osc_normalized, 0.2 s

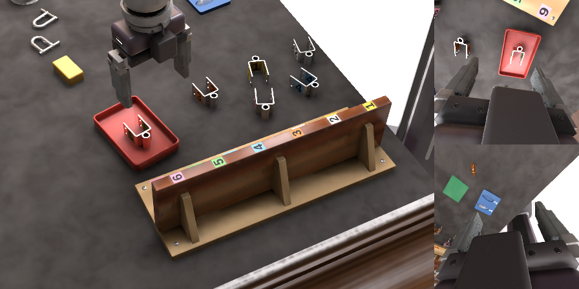R 412 34 201, 0 0 -100, 0 -100 0, 94. L 333 480 118, -1 -1 -100, 61 79 -1, 94. Camera 53 1208 884, 16 -63 -76, -97 -25 1

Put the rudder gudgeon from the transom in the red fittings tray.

done
